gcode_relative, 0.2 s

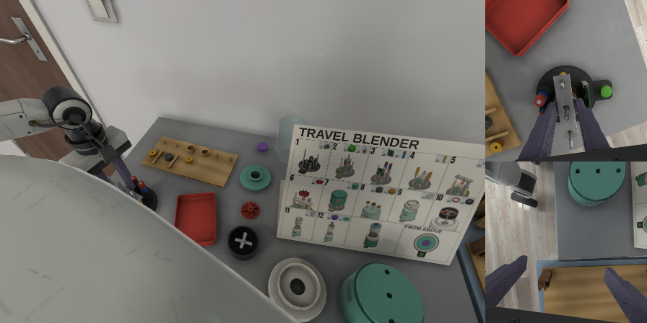R 371 -319 963, 0 0 -100, 98 18 0, 128. L 227 502 850, 0 0 -100, -100 -10 0, 32. Base. Head 36 49. Camera 133 46 1359, 53 39 -75, 59 -81 0

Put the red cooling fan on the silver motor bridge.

T2 G91 G1 X-0.1 Y0.1 Z8.9 A0.0 B0.0 C0.0 S40.3
